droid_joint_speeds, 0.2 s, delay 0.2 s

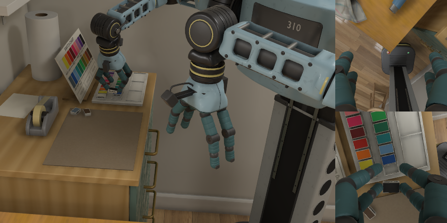R joints 103 100 -118 118 -105 94 70, 288 -479 872, -23 -18 -96, -64 77 1, 25, tips 19 -21 131, 19 21 131, -19 21 131, -19 -22 131. L joints 96 35 -84 106 -82 98 -18, 431 92 1027, 0 0 -100, 0 -100 0, 112, tips 19 66 131, 19 -66 131, -19 -66 131, -19 66 131. Torso joints 684. Base. Camera 872 551 1446, -54 -68 -49, -80 59 6

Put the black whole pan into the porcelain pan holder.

[0.01, 0.40, 0.09, -0.34, -0.23, -0.15, -0.91, 0.77, 0.000, 0.000, 0.000, 0.000, 0.000, 0.000, 0.000, -0.001, -0.005, 0.000, 0.000, 0.000, 0.00, 0.00, 0.00, 0.00, -0.01, -0.01, 0.00, 0.00, 0.000, 0.000, 0.000, 0.000, 0.000, 0.000, 0.000, 0.000, 0.000, 0.000, 0.000, 0.000, 0.003, 0.000, 0.000, 0.00]
